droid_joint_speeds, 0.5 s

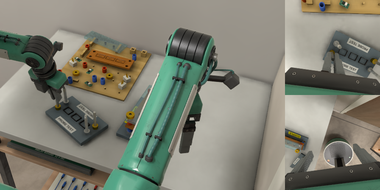R joints 49 5 -50 89 43 -115 58, 577 10 301, 0 0 -100, 0 -100 0, 110. L joints -32 33 -3 124 14 -82 73, 285 386 73, 13 16 -98, 78 -62 0, 8. Torso joints 856. Base. Camera 384 -531 917, 14 72 -68, 99 -15 5

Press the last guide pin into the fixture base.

[0.01, -0.01, 0.00, -0.02, 0.00, 0.00, -0.01, 0.00, 0.01, -0.01, -0.01, -0.05, -0.01, 0.04, -0.01, 1.00, -0.002, 0.000, 0.000, 0.000]
